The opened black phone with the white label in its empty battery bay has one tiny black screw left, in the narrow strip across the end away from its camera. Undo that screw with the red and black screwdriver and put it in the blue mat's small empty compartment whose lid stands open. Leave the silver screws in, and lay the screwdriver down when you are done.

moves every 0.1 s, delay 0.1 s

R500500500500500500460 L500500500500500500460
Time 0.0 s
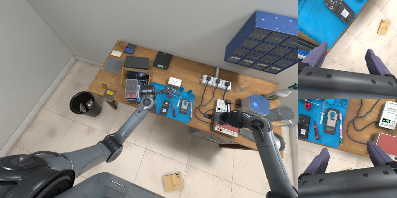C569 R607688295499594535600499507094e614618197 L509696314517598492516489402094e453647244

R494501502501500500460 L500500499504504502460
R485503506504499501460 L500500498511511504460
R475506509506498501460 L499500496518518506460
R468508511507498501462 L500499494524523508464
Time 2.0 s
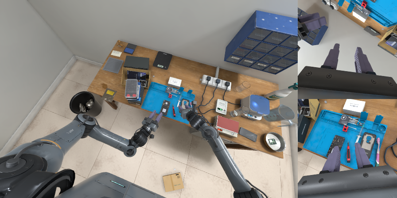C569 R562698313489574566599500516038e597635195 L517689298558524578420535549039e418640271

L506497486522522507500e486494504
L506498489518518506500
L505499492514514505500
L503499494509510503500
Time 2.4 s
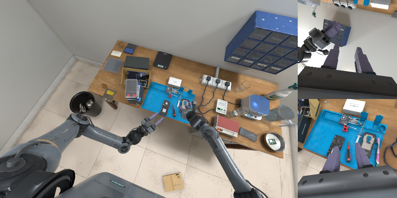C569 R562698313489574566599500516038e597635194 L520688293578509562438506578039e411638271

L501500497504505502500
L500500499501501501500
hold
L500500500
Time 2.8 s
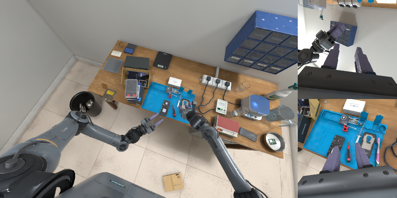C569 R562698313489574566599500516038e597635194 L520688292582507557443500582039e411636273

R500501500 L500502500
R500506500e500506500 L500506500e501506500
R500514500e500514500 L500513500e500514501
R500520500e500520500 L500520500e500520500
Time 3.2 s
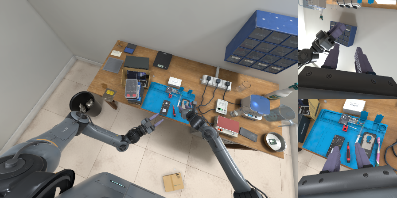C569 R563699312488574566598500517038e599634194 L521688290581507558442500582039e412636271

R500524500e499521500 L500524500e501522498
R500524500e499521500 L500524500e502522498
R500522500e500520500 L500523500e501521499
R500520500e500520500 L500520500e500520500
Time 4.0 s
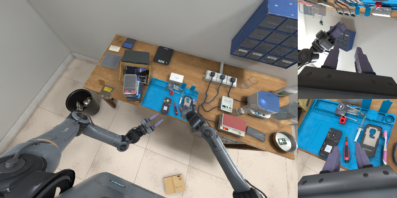C569 R562702312489574566599500517038e597635195 L520691291582507557443500582039e412637272

R500520500e500520500 L500520500e500520500
R500517500e501519500 L500518500e499519501
R500512500e502518500 L500512500e497517503
L500505500
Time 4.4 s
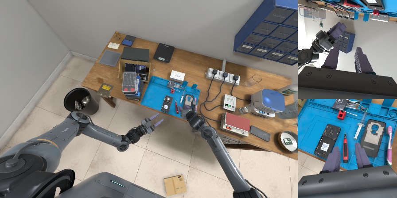C569 R564703313488574566598500518038e601638196 L523693292581507558441500581039e415640271

hold
L500500501
hold
hold
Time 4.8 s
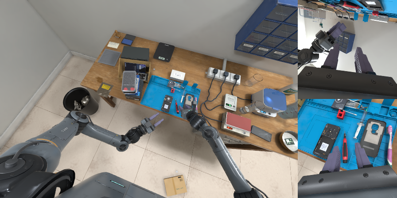C568 R555697314489574566599500517038e591634196 L514687293581507558442500582039e405635273

R497509501503502500493
R495517502507504501500
R492524501510505501500
R492527502511506501500
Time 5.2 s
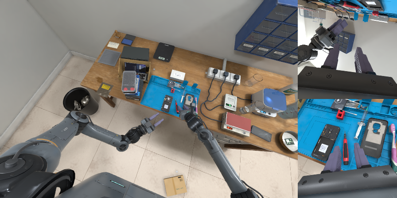C568 R554702314490569571599500513030e589635195 L514687293581507558442500582039e405635273

R493527502511506501500
R495523502510505501500
R497518502
R498513502502501500500
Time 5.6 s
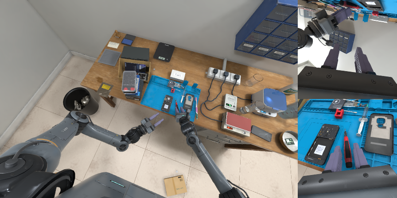C568 R551713315495558581600500506031e580641193 L514687293581507558442500582039e405635273

R499508502
R499505501
R500503500
hold
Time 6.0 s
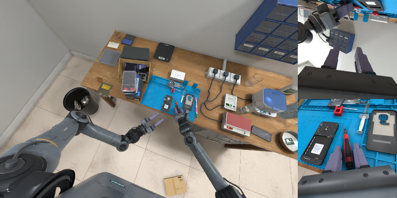C568 R551716316496557582600500505031e577642195 L514687293581507558442500582039e405635273

hold
R500500500500500500469
hold
hold
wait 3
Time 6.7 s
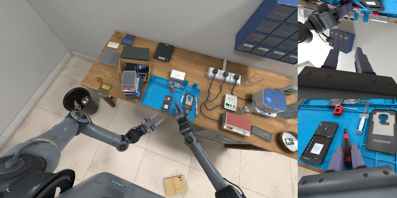C568 R551716316496557582600500505019e577642195 L514687293581507558442500582039e405635273

hold
hold
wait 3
Re503499503
Re512494509
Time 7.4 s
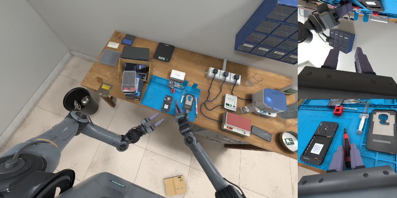C568 R551716316496557582600500505019e577642195 L514687293581507558442500582039e405635273

Re518489515
R500500501e519487517
Re517487518
Re516487519
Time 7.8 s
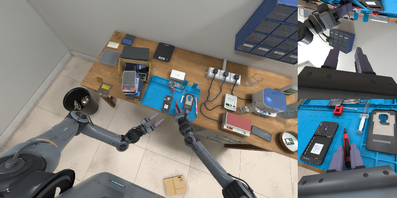C568 R551716316496557582600500505019e584638201 L514687293581507558442500582039e405635273

Re514486519
R500500500e512486520
Re511486520
Re509486521
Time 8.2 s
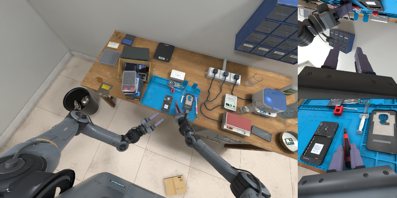C568 R551717316496557582600500505019e590632209 L514687293581507558442500582039e405635273

Re508486521
Re506485522
Re504485522
Re502485523
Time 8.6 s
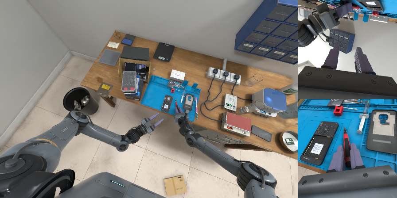C568 R551716316496557582600500505019e594625218 L514687293581507558442500582039e405635273

Re501485523
Re500485523
Re498485523
Re495485524
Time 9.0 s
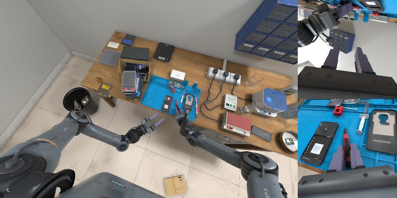C568 R551716316496557582600500505019e594619228 L514687293581507558442500582039e405635273

Re493485524
Re492485523
R500495500
R500488500
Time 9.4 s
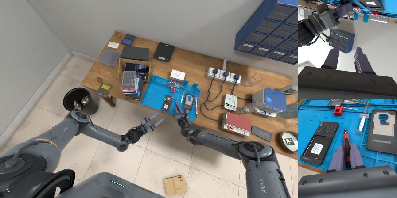C568 R551716316496557582600500505019e592612239 L514687293581507558442500582039e405635273

R500483499498501501500
R498480499496503502500
R496480500492506504500
R494483499488509506500
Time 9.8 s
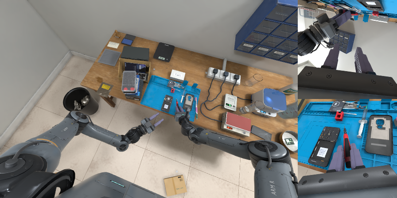C568 R550709316497561579600502502019e596607239 L514687293581507558442500582039e405635273

R494485498487511506500
R494485497486511506500
R494485497486510507500
R494486497486511507500
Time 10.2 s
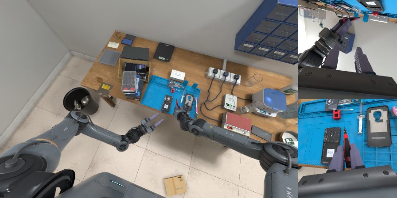C568 R548702315502575566598511484019e601601238 L514687293581507558442500582039e405635273

R493486496486511506500
R493485497486511506500
R493486497486511507500e491498512
R493488496485511507500
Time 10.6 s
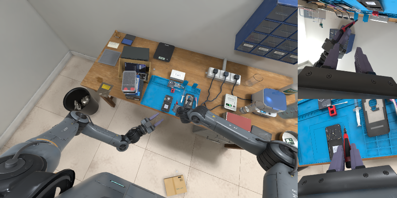C568 R545695313503588548593516465019e601601239 L514687293581507558442500582039e405635273

R493488496485511506500
R492489496486510506500
R492491496486511507500 L503501503
R492492496486511507500 L508502506
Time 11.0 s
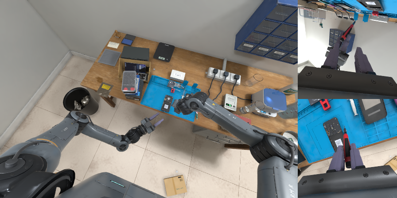C568 R542690312500596528584515448019e596600245 L514687293581507558442500582039e405635273

R492491496486510506500 L514502511
R492490496486510507500e486492516 L517503514
R491490496486511507500e488485517 L518504515
R492490497486511506500e488480518 L518504515
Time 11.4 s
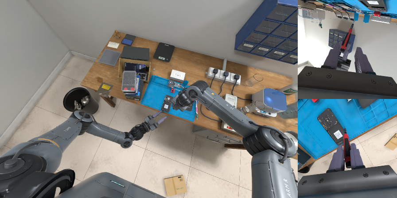C568 R538685310493599508572510432019e590598251 L520688298581507558442500582039e409636274

R492490497487510506500e488482516 L517503513
R493491498489508505500e490487511 L514503511
R495493498492506504500e492490509 L512502508
R496495498493505503500e494492506 L509502506
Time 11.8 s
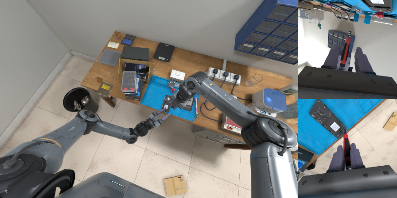C568 R535681309485598491561502421019e585591257 L527690303581507558442500582039e415637275

R497496499496503502500e497495503 L505501504
Re499499501
hold
L500500500
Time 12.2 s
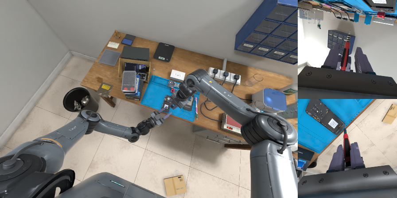C568 R534680308482597487558500419019e583588259 L529690305581507558442500582039e418637275

hold
L503500503
L507501505
L512501508
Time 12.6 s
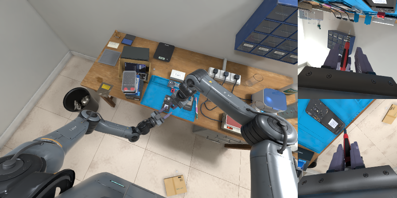C568 R534680308482597487558500419019e583588259 L530690306581507558442500582039e418637275

L516501511
L515501511
L513501509
L510501508
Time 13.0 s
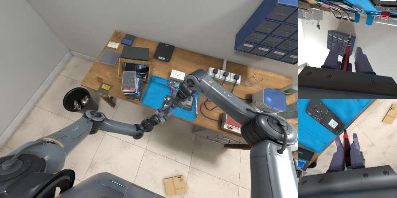C568 R534680308482597487558500419019e583588259 L536690310581507558442500582039e423637275

L508501506e510498502
L505500504e507498503
hold
hold
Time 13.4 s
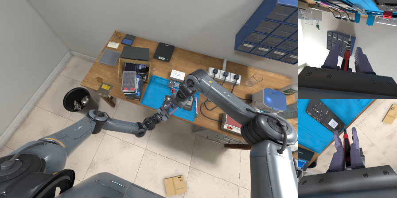C568 R534680308482597487558500419019e583588259 L539691312581507558442500582039e427637276

R500500500
hold
L500500500500500500460
hold
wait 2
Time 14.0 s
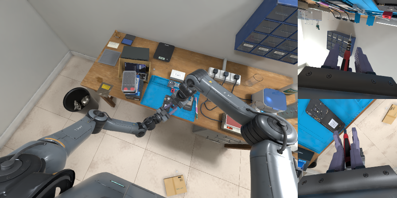C568 R534680308482597487558500419019e583588259 L539691312581507558442500582039e427637276

hold
hold
hold
hold
